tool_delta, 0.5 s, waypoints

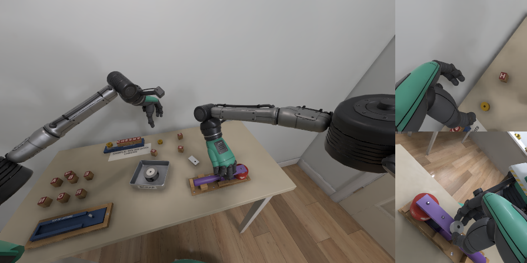R 85 422 271, 1 100 0, 46 -1 -89, 19, tips 15 29 123, 24 64 125, 6 63 124, -10 40 64, -21 39 57. L -192 336 478, -1 100 0, -15 0 -99, 63, tips 15 -8 125, 24 -85 125, 6 -86 126, -10 -40 66, -21 -39 59. Base. Camera 489, -1 65 76, 100 2 0

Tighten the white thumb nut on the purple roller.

R501501501500500616486t502511498i499494499m500495499r500500495l500500497 L500500500500500500501t500500500i500500500m500500500r500500500l500500500 B500500500
